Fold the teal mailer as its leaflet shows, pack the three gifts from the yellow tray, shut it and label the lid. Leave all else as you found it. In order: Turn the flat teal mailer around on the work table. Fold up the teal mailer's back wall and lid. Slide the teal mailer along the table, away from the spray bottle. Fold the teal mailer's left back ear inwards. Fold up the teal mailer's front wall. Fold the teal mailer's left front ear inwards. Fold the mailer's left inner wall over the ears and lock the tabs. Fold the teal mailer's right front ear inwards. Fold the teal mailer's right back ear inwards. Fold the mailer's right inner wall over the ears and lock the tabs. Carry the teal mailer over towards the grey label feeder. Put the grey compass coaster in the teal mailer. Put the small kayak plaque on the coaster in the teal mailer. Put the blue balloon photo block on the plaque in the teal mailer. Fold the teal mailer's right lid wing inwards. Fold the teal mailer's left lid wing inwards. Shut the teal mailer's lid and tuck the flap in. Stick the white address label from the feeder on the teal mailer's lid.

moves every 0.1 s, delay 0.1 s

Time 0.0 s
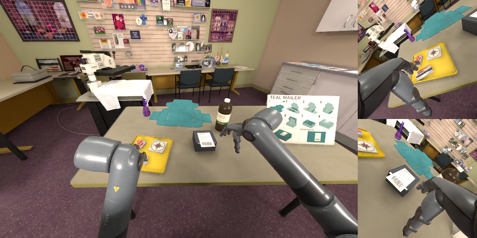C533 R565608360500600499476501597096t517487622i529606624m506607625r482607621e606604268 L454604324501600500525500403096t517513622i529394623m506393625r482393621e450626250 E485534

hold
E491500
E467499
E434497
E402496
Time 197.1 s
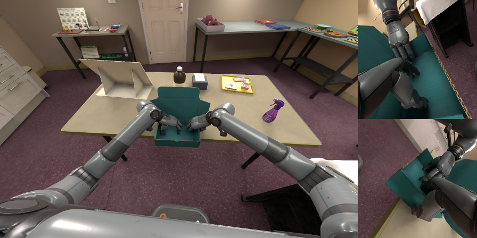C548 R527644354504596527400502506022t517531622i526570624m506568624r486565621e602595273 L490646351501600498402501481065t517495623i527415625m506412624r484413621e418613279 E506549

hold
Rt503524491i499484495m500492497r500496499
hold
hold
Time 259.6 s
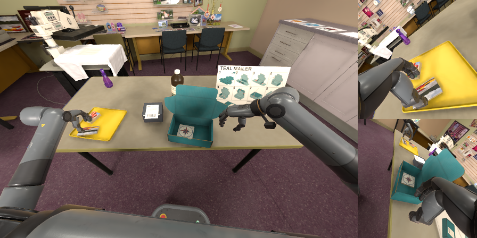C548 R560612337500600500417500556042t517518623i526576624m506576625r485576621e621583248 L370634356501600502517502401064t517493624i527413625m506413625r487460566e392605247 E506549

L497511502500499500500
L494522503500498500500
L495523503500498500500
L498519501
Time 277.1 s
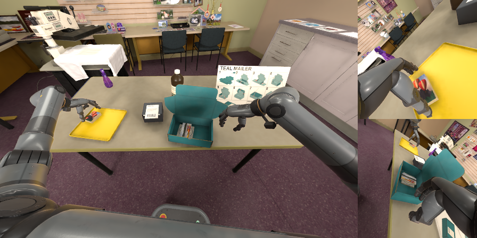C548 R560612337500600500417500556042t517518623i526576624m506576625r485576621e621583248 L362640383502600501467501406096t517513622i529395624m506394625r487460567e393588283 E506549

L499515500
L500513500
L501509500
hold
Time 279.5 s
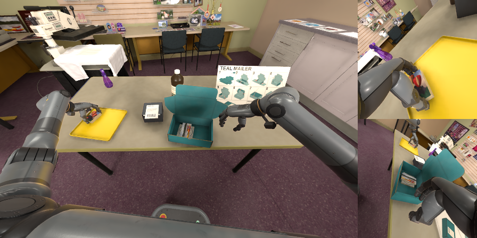C548 R559612337500600500417500556042t517518623i526576624m506576625r485576621e621583248 L362646383501600500467501406076t516501624i528408625m506408624r487460563e395588285 E506549

Lr500500497
L500499500
L499493500
L499484500r500499497
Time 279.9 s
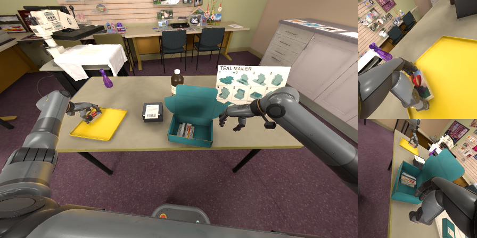C548 R560612337500600500417500556042t517518623i526576624m506576625r485576621e621583248 L362646382501600500467501406076t516501624i528408625m506408624r487460560e395588285 E506549

L500476500
L501477500
L500487500
Lr500499499
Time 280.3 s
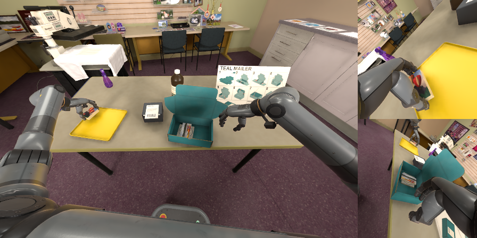C548 R560612337500600500417500556042t517518623i526576624m506576625r485576621e621583248 L362637383501600501467501406076t516501624i528408625m506408624r487459557e393587283 E506549

L500500500
hold
L500494500
L500483500
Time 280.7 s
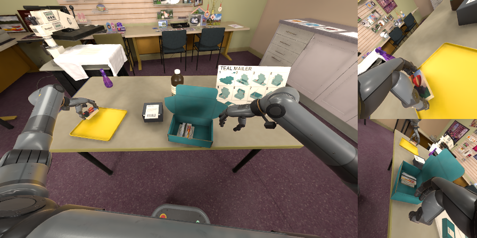C548 R560612337500600500417500556042t517518623i526576624m506576625r485576621e621583248 L362637383501600501467501406076t516501624i528408625m506408624r487458556e393587283 E506549

L500470499
L500460499e490487495
L500453499
L500449499t503478501i499511501r500499500
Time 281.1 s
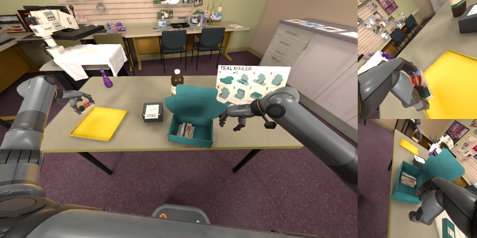C548 R560612337500600500417500556042t517518623i526576624m506576625r485576621e621583248 L362623383501600501467501406076t516501624i528408625m506408624r486458556e390584282 E506549

L500446499
L500445499
L501445499
L502445499500501500500
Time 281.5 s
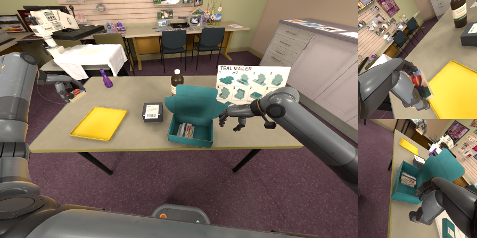C548 R560612337500600500417500556042t517518623i526576624m506576625r485576621e621583248 L362599383501600501467501406076t517500624i528408625m506408624r486457556e387576283 E506549

L510450499500503500500
L524459499500506499500
L538471499500510500500
L548485499500512500500t500478500
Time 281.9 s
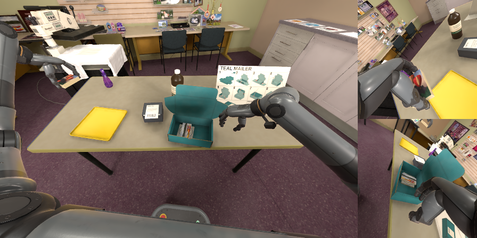C548 R560612337500600500417500556042t517518623i526576624m506576625r485576621e621583248 L369579382502600501460502408076t518500624i528408625m506408624r486457556e386567286 E506549

L552496499500513500500
L553500499500514500500
L554501498500514500500
L554500498500514499500
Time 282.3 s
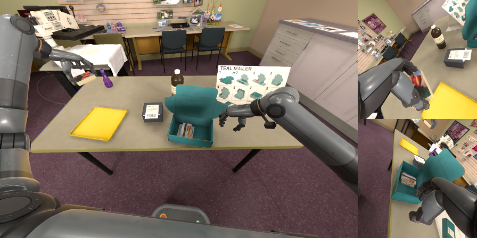C548 R560612337500600500417500556042t517518623i526576624m506576625r485576621e621583248 L392577382501600501442501418076t516500624i528408625m506407624r486457556e388571287 E506549

L554500499500514499500
L553499499500514500500
L554499499500514500500
L554499499500514500500
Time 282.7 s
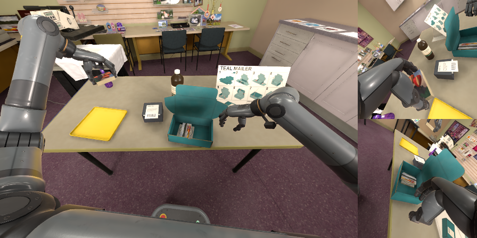C548 R560612337500600500417500556042t517518623i526576624m506576625r485576621e621583248 L416577381501600501426502432076t516500624i528408625m506407624r486457556e392575291 E506549

L554500497500514500500
L553500495500514499500
L553499492500514499500
L552499488500514500500
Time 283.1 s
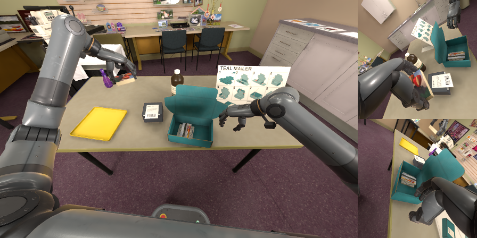C548 R560612337500600500417500556042t517518623i526576624m506576625r485576621e621583248 L440577379502600500413502450076t516500624i528408625m506407624r486457556e399577297 E506549

L551500484500514500500
L550500481500515500500
L550500480500515500500
L550499480500515500500
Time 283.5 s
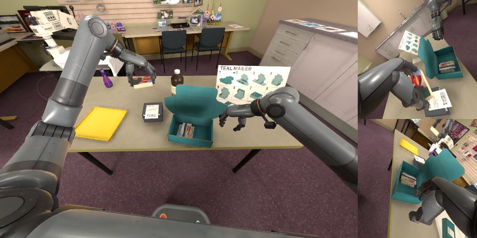C548 R560612337500600500417500556042t517518623i526576624m506576625r485576621e621583248 L463577372501600500404501471076t516500624i528408625m506407624r486457556e405578302 E506549

L550500480500515499500
L550500480500515499500
L550500480500515500500
L550499480500514500500
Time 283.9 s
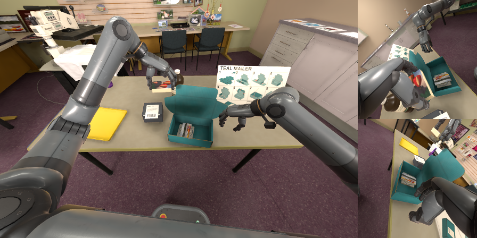C548 R560612337500600500417500556042t517518623i526576624m506576625r485576621e621583248 L485577362502600500400502493076t516500624i528408625m506407624r486457556e414579307 E506549

L549503481500514500500
L546511482500514500500
L538523485500511500500
L524538491500507499500t502479500
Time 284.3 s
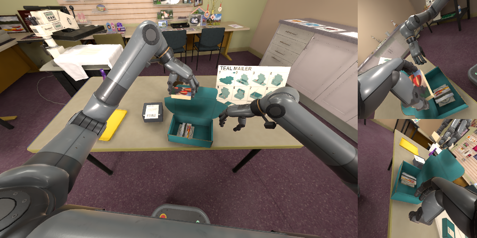C548 R559612337500600500417500556042t517518623i526576624m506576625r485576621e621583248 L506581354501600499401501515076t516500624i528408625m506407624r486457556e426579312 E506549

L511549496
L502553500
L500553501500500500500
L500551500
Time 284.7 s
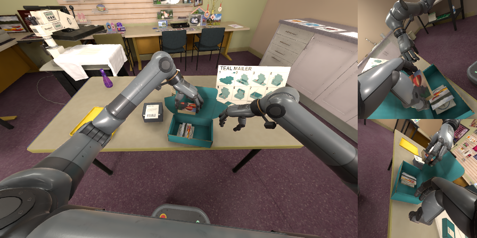C548 R560612337500600500417500556042t517518623i526576624m506576625r485576621e621583248 L511602352502600499402502519076t517500624i528408625m506407624r486457556e427588308 E506549

L500547500
L499543501
L499538501
L500534500
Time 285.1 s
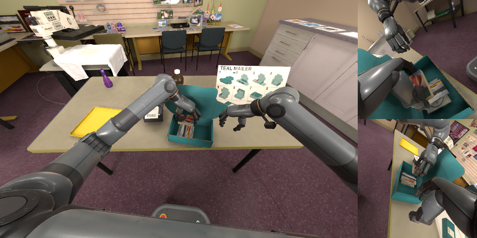C548 R560612337500600500417500556042t517518623i526576624m506576625r485576621e621583248 L511623352501600499402502519076t517500624i528408625m506407624r486457556e426596302 E506549

L500531500
L500528500
L500524500
L500518500
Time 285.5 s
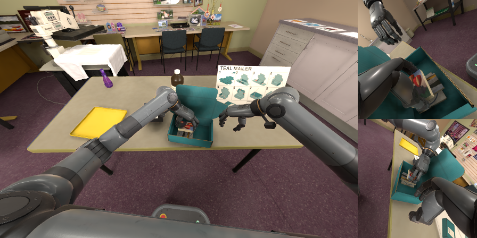C548 R560612337500600500417500556042t517518623i526576624m506576625r485576621e621583248 L511636352502600499402502519076t517500624i528408625m506407624r486457556e426600299 E506549

L500512500
L500505500
hold
hold
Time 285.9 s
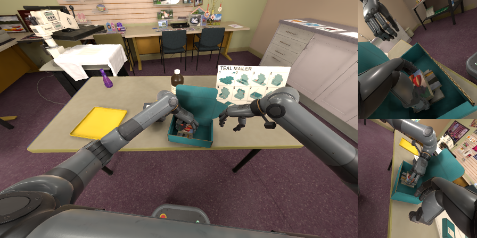C548 R560612337500600500417500556042t517518623i526576624m506576625r485576621e621583248 L511641352502600499402502519076t517500624i528408625m506407624r486457556e427602297 E506549

L500501500
L500503500
hold
hold
Lt501489501i500506500m500505500
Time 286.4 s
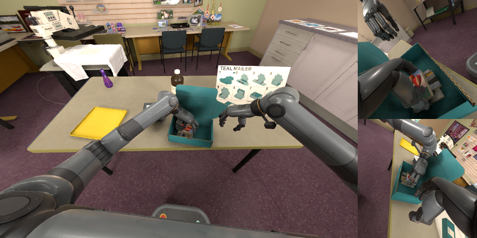C548 R560612337500600500417500556042t517518623i526576624m506576625r485576621e621583248 L511641352502600499402502519076t517501624i528408625m506408624r486457556e427602297 E506549

L499501500t500500501i500501500m500501500
L499500500t500501500i500499500m500499500
L499498500t500501500i500498500m500498500
L500493500t500501500i500497500m500497500
L500487500t500502500i500497500m500497500
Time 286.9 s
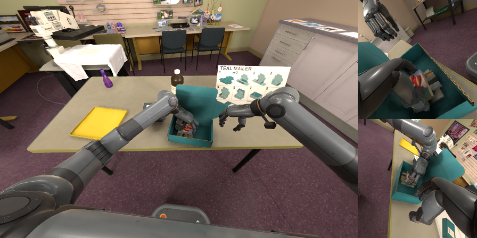C548 R560612337500600500417500556042t517518623i526576624m506576625r485576621e621583248 L511640352502600499402502519081t516503624i528406625m506406624r486457556e427602297 E506549

L500479499t500505500i500495500m500494500r500502504
L500473499t500503500r500503506
L500468499i500497500r500503507
L500468500r500501506
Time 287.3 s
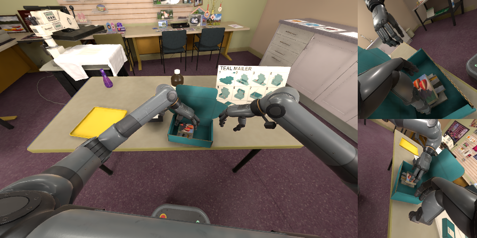C548 R560612337500600500417500556042t517518623i526576624m506576625r485576621e621583248 L511631352502600499402502519090t516507623i528401625m506400624r487459561e426600299 E506549

L500480500r500500504
Lr500500503
L500499500
Lr500500501
hold
